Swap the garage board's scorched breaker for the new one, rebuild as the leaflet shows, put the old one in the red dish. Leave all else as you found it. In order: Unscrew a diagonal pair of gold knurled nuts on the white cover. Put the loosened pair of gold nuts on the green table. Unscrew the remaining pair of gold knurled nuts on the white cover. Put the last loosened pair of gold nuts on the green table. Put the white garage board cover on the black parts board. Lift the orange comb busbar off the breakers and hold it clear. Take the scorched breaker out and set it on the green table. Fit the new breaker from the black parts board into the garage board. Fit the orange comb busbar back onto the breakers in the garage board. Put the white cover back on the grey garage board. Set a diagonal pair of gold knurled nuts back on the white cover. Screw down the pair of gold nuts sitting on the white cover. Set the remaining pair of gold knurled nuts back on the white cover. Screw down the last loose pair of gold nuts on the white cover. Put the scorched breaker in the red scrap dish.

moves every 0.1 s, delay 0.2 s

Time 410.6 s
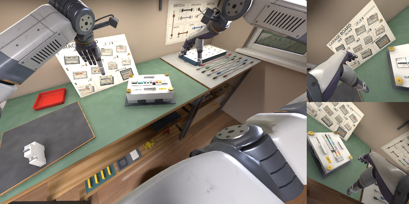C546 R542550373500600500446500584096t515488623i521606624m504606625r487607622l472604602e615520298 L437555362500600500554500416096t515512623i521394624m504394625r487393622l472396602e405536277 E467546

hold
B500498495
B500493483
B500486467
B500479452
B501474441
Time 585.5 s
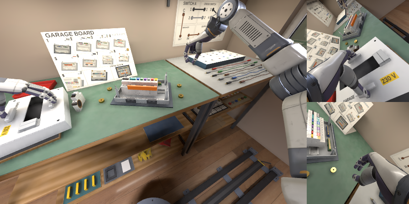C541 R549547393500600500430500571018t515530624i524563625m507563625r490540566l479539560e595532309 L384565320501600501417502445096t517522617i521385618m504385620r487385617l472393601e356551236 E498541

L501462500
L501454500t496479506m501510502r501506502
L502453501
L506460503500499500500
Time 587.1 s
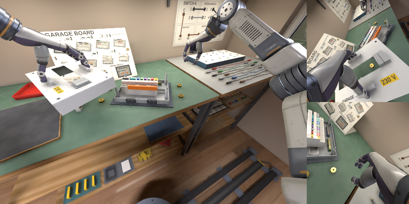C541 R549547393500600500430500571037t515521624i524573625m507573625r490540566l479539560e595532308 L428538340501600502444502417096t515523617i522386619m504386621r488385617l472393601e367532270 E498541

L552500524501487500500
L553500524500487500500t499481506i499516505
L552500523500487500500e539477533
L553499523501486500500e543477531
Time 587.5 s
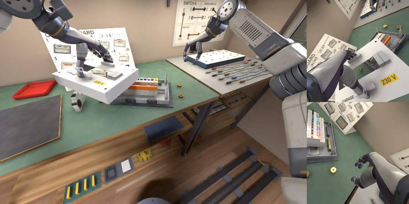C541 R549547393500600500430500571037t515521624i524573625m507573625r490540566l479539560e595532308 L450539351500600502460502408096t515523617i522386619m504386621r488385617l472393601e380523285 E498541

L552499523501486500500e547479529
L550500522500488500500e548483526
L546500521500489499500e548485522
L538500517501490499500
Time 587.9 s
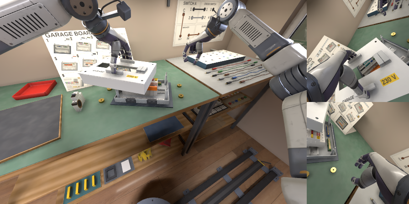C541 R549547393500600500430500571037t515521624i524573625m507573625r490540566l479539560e595532308 L471539360500600502479502402096t516524617i521386619m504386621r488386617l472393601e399515297 E498541

L528500513501492500500
L516504507t498482505i499516505
L507507503500498500500
L502506501
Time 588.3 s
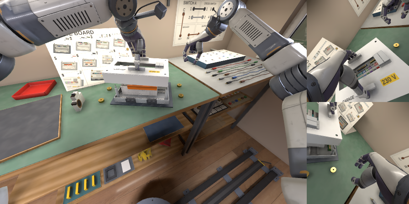C541 R549546393500600500430500571037t515521624i524573625m507573625r490540566l479539560e595531308 L486539367500600502492502400096t516524617i521386619m504386621r488386617l472393601e413511302 E498541

hold
hold
hold
hold
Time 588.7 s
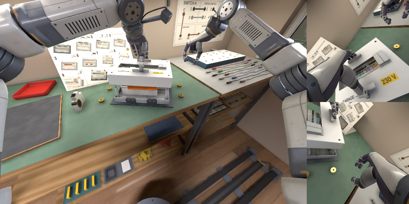C541 R549546393500600500430500571037t515521624i524573625m507573625r490540566l479539560e595531308 L487541367500600502493502400096t516523617i521386619m504386621r488386617l472393601e413512303 E498541

Lt497483505i500517505m500510502
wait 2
L499504500500501498500
L499511500499502497500
L499520500t496484504i499518505
L500526500
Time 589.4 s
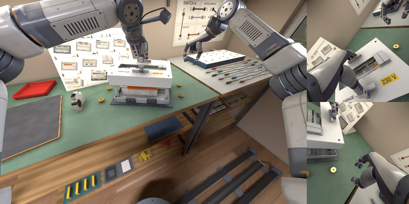C541 R549546393500600500430500571037t515521624i524573625m507573625r490540566l479539560e595531308 L487543367502600502491502400096t516523617i521386619m504386621r488386617l472393601e411514303 E498541

L500524500
L500517500
L500508500e498501500
Le499498499
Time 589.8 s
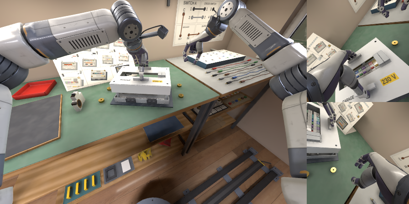C541 R549546393500600500430500571037t515521624i524573625m507573625r490540566l479539560e595531308 L487553367503600501491502400096t516523617i521386619m504386621r488386617l472393601e409518305 E498541

L500499499
hold
hold
L500500500
L500502500
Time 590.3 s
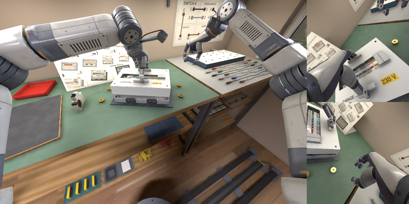C541 R549547393500600500430500571037t515521624i524573625m507573625r490540566l479539560e595532308 L487554367503600501491502400096t516523617i521386619m504386621r488386617l472393601e409518304 E498541

L500504500
L500504500
L501505499
L501505499
